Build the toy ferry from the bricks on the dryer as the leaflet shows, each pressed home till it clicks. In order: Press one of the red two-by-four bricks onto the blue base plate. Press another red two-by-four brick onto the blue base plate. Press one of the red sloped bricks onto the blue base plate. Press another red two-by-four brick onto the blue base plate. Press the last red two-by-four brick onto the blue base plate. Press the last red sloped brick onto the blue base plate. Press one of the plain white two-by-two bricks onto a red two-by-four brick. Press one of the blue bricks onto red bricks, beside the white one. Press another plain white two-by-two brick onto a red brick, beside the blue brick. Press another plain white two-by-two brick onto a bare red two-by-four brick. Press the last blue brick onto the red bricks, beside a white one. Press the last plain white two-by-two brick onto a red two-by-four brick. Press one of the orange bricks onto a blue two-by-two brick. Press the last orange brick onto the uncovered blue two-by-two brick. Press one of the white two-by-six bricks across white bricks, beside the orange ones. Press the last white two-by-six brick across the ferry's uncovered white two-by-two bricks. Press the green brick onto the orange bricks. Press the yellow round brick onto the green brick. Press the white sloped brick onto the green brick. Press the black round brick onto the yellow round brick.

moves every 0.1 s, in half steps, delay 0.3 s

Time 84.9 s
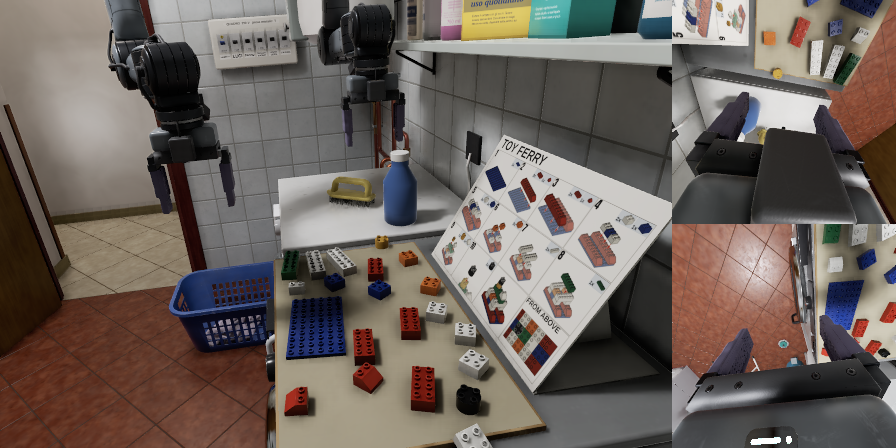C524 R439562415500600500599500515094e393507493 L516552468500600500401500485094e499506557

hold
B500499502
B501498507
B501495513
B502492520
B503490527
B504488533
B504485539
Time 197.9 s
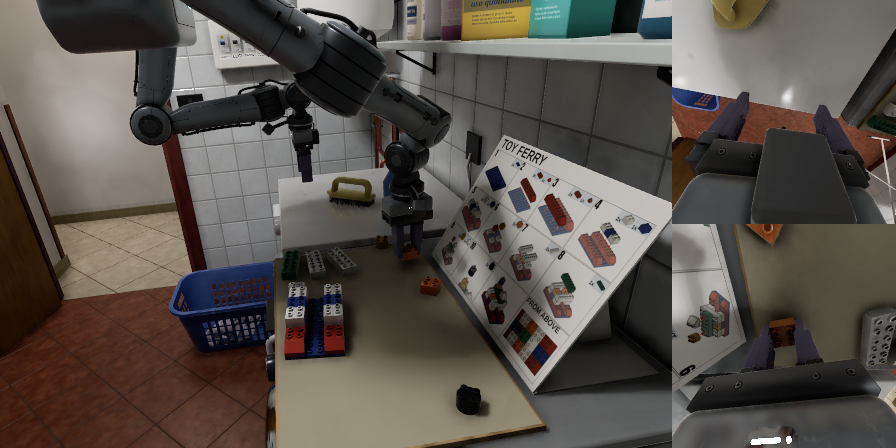C524 R531610454500600501404501471030e501511394 L472588534500600500518500402094e384542514

R442478428500512500500e479492410
R442484426500512502500e476488415
R442488426500512502500
R439492425500512502500
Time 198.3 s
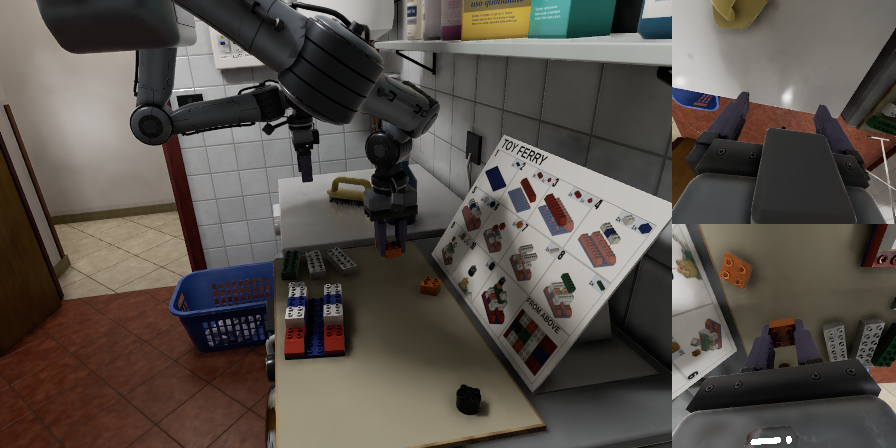C524 R520603440501600501402501478030e498510376 L472588534500600500518500402094e384542514

R439496425498510500500
R442498428500510500500
R446500433500512500500
R449504437500512500500
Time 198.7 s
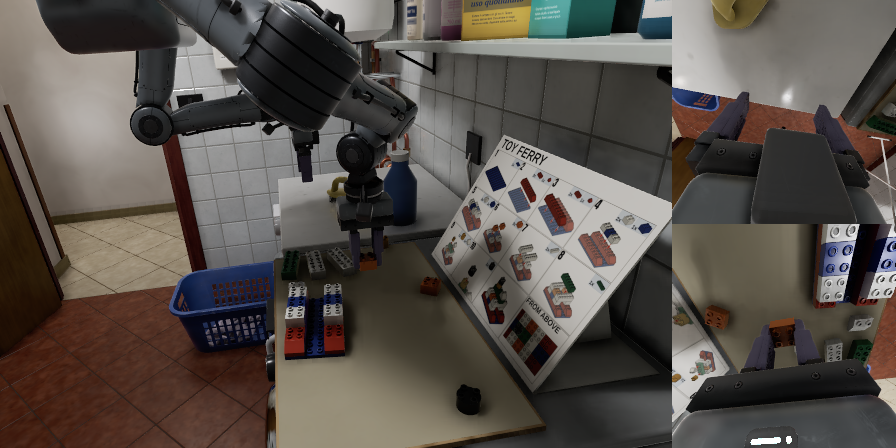C524 R506600424500600501401500487030e491507358 L472588534500600500518500402094e384542514

R460508450500510500500
R472510464500506502500
R485506481
R495502495500502500500
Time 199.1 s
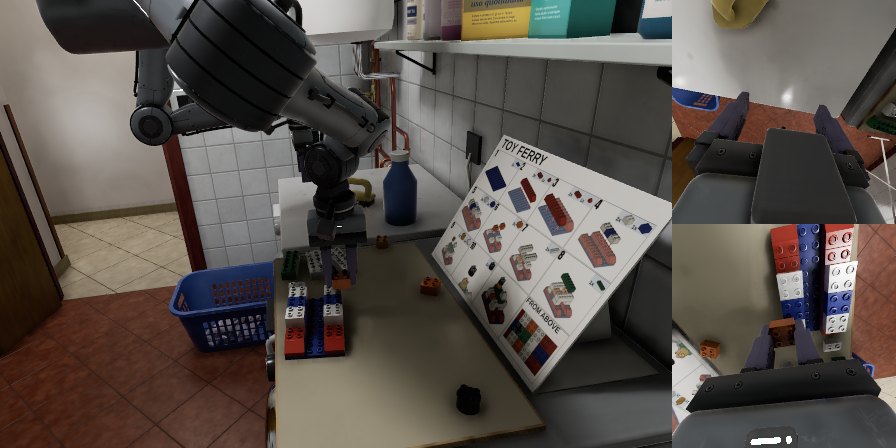C524 R494601410500600500400500496030e482504343 L472588534500600500518500402094e384542514

hold
hold
R500506500
R502512500
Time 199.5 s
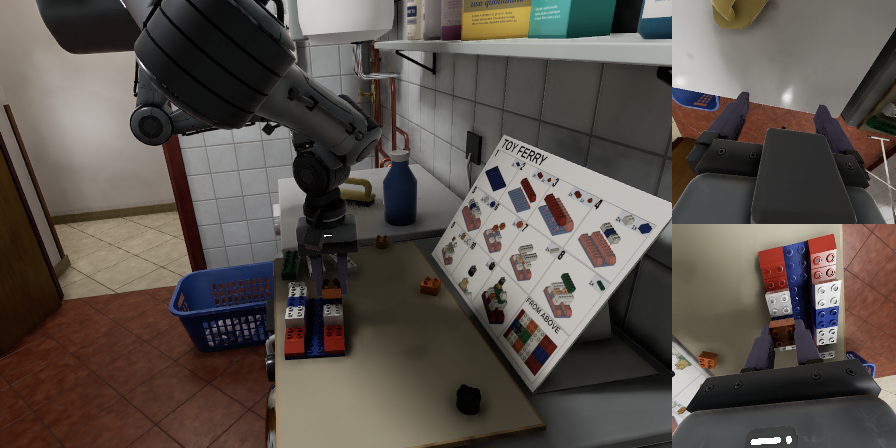C524 R491602406500600501400500498030e478502339 L472588534500600500518500402094e384542514

R500512500
R500510500
hold
hold
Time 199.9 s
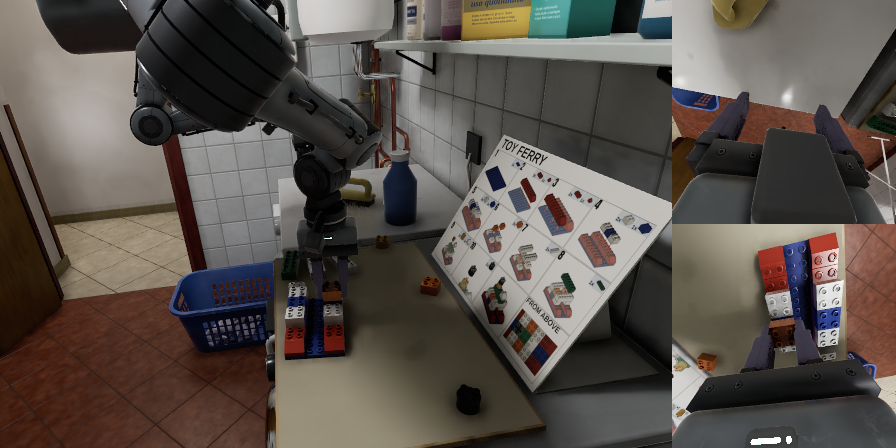C524 R492603406500600500400500498030e478503339 L472588534500600500518500402094e384542514

R500512500
R500520500
R500520500
hold
R500510500
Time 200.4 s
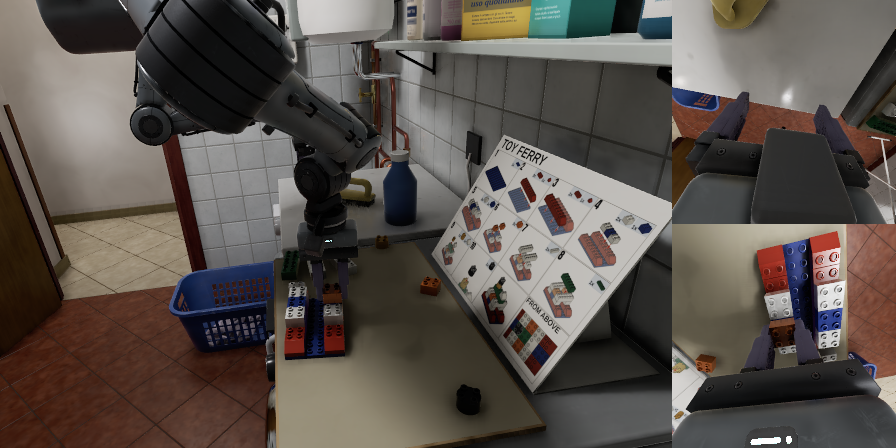C524 R492605406500600501400500498030e477503340 L472588534500600500518500402094e384542514

R500500500500500500510
R500498500500500500509
hold
hold
